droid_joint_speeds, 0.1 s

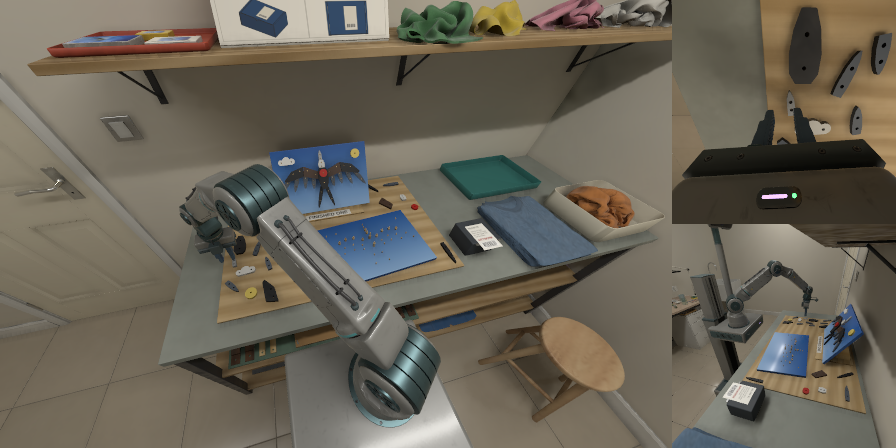R joints -37 50 4 78 -4 52 37, 534 389 886, -1 -1 -100, 8 -100 1, 27. Torso joints 532. Base. Head -14 47. Camera 0 130 1543, 66 -17 -73, -25 -97 0

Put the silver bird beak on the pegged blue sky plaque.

[0.03, 0.03, 0.01, 0.03, -0.02, -0.06, -0.07, 0.75, 0.000, 0.002, 0.000, -0.01, 0.00, 0.00]
